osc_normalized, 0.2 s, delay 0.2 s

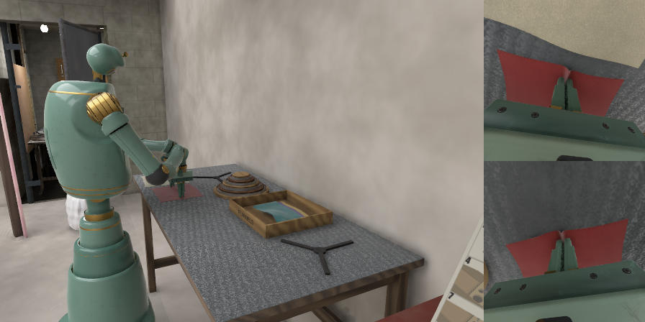R 378 -24 16, 0 -1 -100, -100 1 0, 2. L 380 174 17, 0 0 -100, 100 0 0, 2. Base. Camera -25 -1593 540, 41 88 -22, 90 -43 -1

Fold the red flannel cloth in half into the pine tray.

[0.002, 0.002, 0.104, -0.001, -0.023, 0.000, 0.98, 0.006, -0.002, 0.104, -0.002, -0.019, 0.000, 0.97, 0.000, 0.000, 0.000]
